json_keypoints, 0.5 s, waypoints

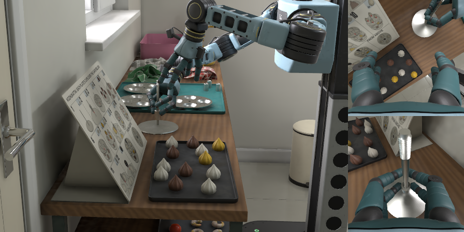R 543 139 76, 35 74 -57, 91 -42 0, 0, tips 19 -9 128, 19 5 127, -19 16 131, -19 -16 131. L 459 309 221, 28 -20 -94, -57 -82 0, 112, tips 19 66 131, 19 -66 131, -19 -66 131, -19 66 131. Base. Camera 407 1781 564, 4 -95 -30, -100 -5 1
{"right": {"points": [501.1, 49.6, 145.1, 533.5, 143.0, 76.3, 551.6, 134.6, 76.3], "thumb": [18.6, -8.7, 127.6], "index": [18.6, 4.7, 126.7], "middle": [-18.6, 16.0, 130.6], "ring": [-18.6, -15.9, 130.7]}, "left": {"points": [425.6, 333.2, 333.8, 421.3, 255.5, 221.2, 496.6, 363.5, 220.8], "thumb": [18.6, 66.1, 131.0], "index": [18.6, -66.1, 131.0], "middle": [-18.6, -66.1, 131.0], "ring": [-18.6, 66.1, 131.0]}, "base": [0.0, 0.0, 0.000]}

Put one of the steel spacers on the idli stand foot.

{"right": {"points": [501.4, 49.4, 125.3, 528.2, 145.4, 56.5, 558.0, 131.4, 56.5], "thumb": [18.6, -19.7, 130.6], "index": [18.6, 17.7, 129.7], "middle": [-18.6, 18.0, 129.6], "ring": [-18.6, -18.0, 129.7]}, "left": {"points": [425.7, 333.3, 333.7, 421.4, 255.6, 221.1, 496.7, 363.6, 220.7]}, "base": [0.0, 0.1, 0.000]}
